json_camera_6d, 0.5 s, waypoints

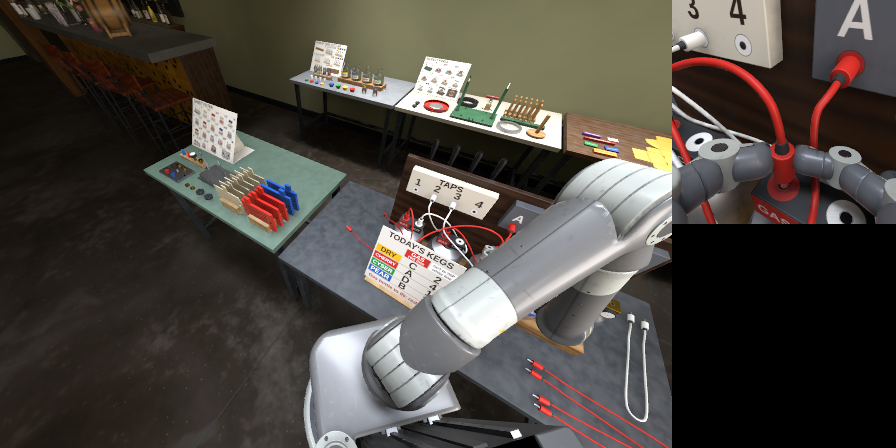R 556 85 774, 2 -55 83, 99 9 4, 11, tips 0 -19 157, 30 94 176, 0 15 161, -30 94 176. Base. Camera 1668, 0 -64 -77
{"arm": {"position": [0.556, 0.085, 0.774], "rotation": [0.101, -0.827, -0.553, 0.995, 0.094, 0.042], "gripper": 0.011, "thumb": [0.000, -0.019, 0.157], "index": [0.030, 0.094, 0.176], "middle": [0.000, 0.015, 0.161], "ring": [-0.030, 0.094, 0.176]}, "base": [0.000, 0.000, 0.000]}

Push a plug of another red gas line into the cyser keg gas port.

{"arm": {"position": [0.556, 0.093, 0.784], "rotation": [0.103, -0.827, -0.553, 0.995, 0.095, 0.043], "gripper": 0.000, "thumb": [0.000, -0.004, 0.149], "index": [0.030, 0.094, 0.176], "middle": [0.000, -0.010, 0.145], "ring": [-0.030, 0.094, 0.176]}, "base": [0.000, 0.000, 0.000]}
